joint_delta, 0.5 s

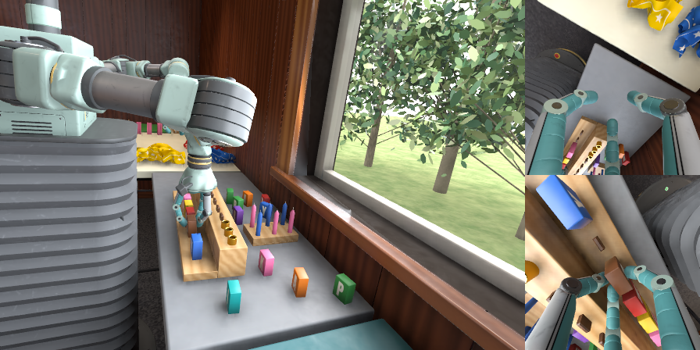R joints 88 39 -109 129 -130 90 130, 361 -155 62, -1 0 -100, -43 90 1, 20, tips 0 -12 146, 25 14 149, -10 7 146. L joints 103 78 -96 122 -123 116 63, 364 398 203, 0 0 -100, 54 84 0, 49, tips 0 33 146, 28 -17 147, -28 -17 147. Torso joints 332. Base. Camera 230 -884 427, 37 88 -29, 93 -36 11

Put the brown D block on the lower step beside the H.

R499500499500499500501514t500494500i505503500m495504500 L500500500500500500500501t500500500i500500500m500500500 B500500500
